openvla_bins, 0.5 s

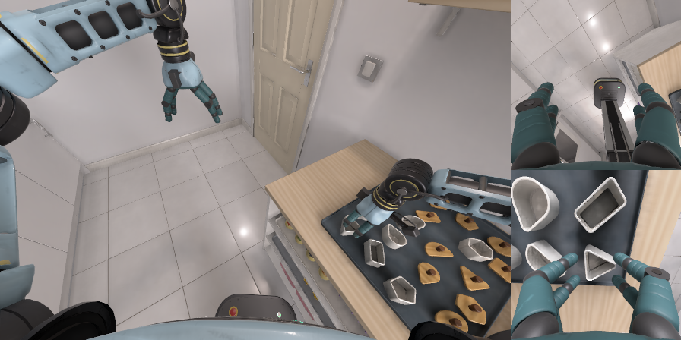R 315 162 519, 0 65 76, -85 40 -34, 48, tips 19 -32 131, 19 32 131, -19 32 131, -19 -32 131. L -168 -154 469, 0 65 76, 100 3 -3, 112, tips 19 66 131, 19 -66 131, -19 -66 131, -19 66 131. Base. Head 3 49. Camera 569, 0 -65 -76

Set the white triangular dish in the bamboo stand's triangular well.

128 128 128 128 128 128 110 128 128 128 128 128 128 128 128 128 128 128 128 129 128 128 128 128 128 255 128 128 128 128 128 128 128 128 128 128 128 128 129 130 132 128 128
